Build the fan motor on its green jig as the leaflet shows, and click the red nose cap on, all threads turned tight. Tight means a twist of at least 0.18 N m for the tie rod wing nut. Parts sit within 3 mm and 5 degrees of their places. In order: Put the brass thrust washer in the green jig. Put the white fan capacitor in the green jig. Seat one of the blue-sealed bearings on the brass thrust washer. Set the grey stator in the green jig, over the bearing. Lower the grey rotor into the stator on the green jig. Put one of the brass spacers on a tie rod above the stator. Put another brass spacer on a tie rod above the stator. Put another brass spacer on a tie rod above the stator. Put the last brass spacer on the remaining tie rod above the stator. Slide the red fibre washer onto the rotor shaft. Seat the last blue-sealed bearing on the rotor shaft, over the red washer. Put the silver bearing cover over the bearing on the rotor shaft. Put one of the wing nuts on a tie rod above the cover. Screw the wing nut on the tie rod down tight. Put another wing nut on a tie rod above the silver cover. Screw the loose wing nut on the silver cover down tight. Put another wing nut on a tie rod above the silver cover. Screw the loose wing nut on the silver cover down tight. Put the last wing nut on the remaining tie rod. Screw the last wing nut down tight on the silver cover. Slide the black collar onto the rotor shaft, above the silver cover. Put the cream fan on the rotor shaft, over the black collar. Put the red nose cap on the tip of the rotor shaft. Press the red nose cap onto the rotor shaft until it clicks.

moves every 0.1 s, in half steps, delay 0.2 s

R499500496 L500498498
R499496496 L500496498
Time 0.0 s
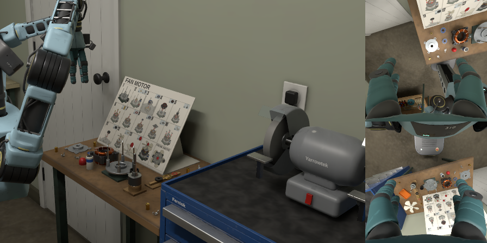C519 R419582590500600500454500589112t519434631i519566631m481566631r481434631e418565523 L398605679500600500546500411112t519566631i519434631m481434631r481566631e327577671

R500488498e500490500 L499488496e502488500
R498476498e500476500 L497476496e500476500
R498462498e500460500 L497462496e500460500
R497450496e500452500 L498448498e500450500
R499438496e501446504 L500436498e504444497
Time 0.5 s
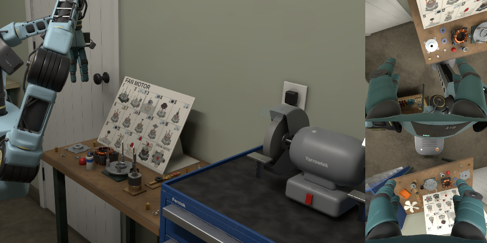C519 R419581590500600500454500589112t519434631i519566631m481566631r481434631e418564523 L398604679500600500546500411112t519566631i519434631m481434631r481566631e327576671

R499432496e493442505 L500432498e506442497
R500436498e497442505 L499436496e504442497
R497440496e498444502 L497440496e502444500
R497444496e502444500 L497442496e500444500
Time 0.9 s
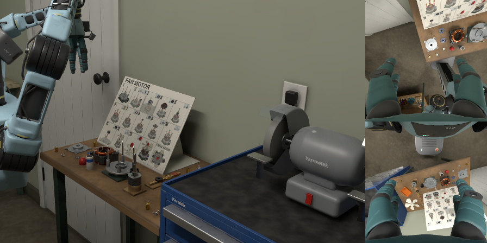C519 R419570590500600500454500589112t519434631i519566631m481566631r481434631e417553524 L398593679500600500546500411112t519566631i519434631m481434631r481566631e328565671

R499444496e500444500 L500442498e500444500
R499442496e496444501 L500442498e502444500
R500444498e502446502 L500444498e500444500
R498444498e504446501 L499444496e500444500
